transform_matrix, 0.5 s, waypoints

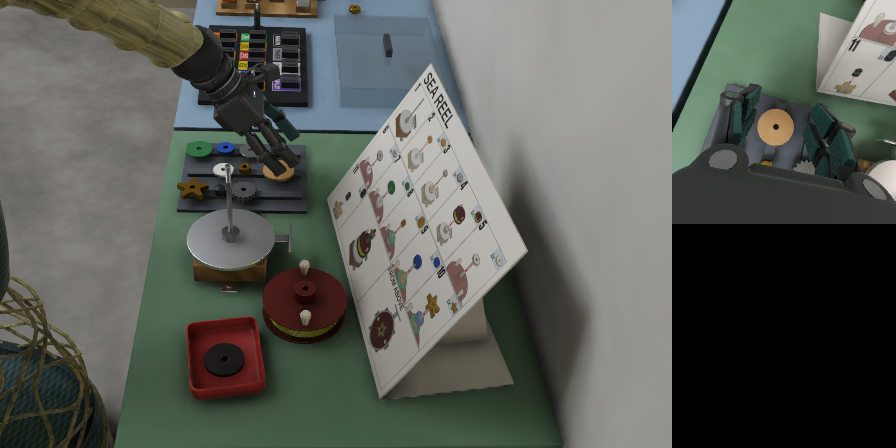R 613 293 67, 58 18 -79, 30 -95 1, 67. Camera 926 -758 881, -15 73 -67, 97 25 6
matrix: 0.755 0.298 0.585 0.613 0.241 -0.955 0.175 0.293 0.610 0.009 -0.792 0.067; gripper: 0.067

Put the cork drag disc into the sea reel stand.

matrix: 0.755 0.298 0.584 0.611 0.241 -0.955 0.175 0.294 0.610 0.009 -0.792 0.042
